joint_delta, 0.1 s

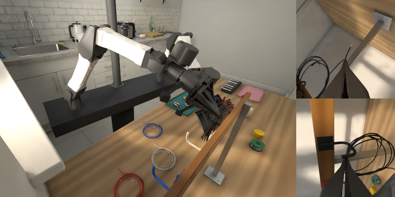R joints 30 35 72 4 105 -80, 652 -59 1072, 91 23 -35, -36 -1 -93, 1. L joints 23 42 86 -18 81 43, 624 -7 948, 79 -52 -32, 19 71 -68, 0. Camera 779 -412 1308, -65 55 -52, 63 78 4

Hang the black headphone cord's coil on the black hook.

R500500501493500500499 L500500500493500500500
